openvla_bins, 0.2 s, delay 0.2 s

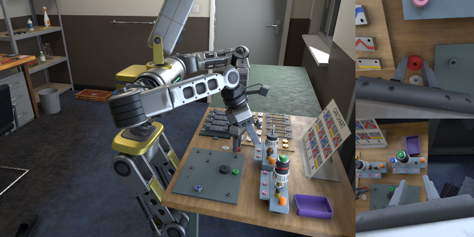R 233 55 866, 48 80 35, -6 43 -90, 38. L 275 133 1317, 2 90 43, -53 37 -76, 32. Base. Camera 703, -2 -90 -43

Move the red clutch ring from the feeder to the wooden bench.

128 128 128 128 128 128 88 128 128 128 128 128 128 105 128 128 128
